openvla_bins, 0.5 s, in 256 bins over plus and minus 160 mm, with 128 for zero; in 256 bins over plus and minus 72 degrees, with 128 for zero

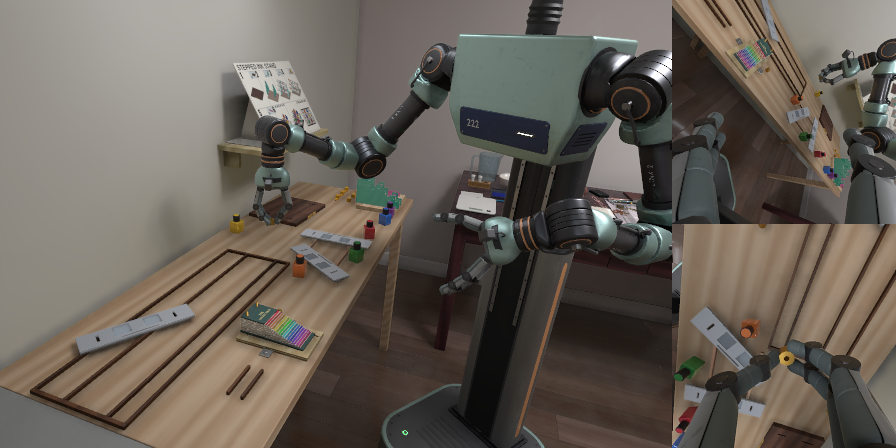R -171 -15 1162, -6 92 38, -100 -3 -7, 6, tips 0 -12 145, 12 11 146, -12 11 146. L 219 58 868, -76 25 61, -6 -95 31, 126, tips 0 75 145, 12 -74 147, -12 -74 147. Base. Camera 615, 5 -92 -39

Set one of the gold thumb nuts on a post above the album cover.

126 165 144 128 128 128 0 128 129 128 128 126 127 128 127 128 126 165 144 128 128 128 255 128 128 128 128 128 128 128 128 128 128 128 128
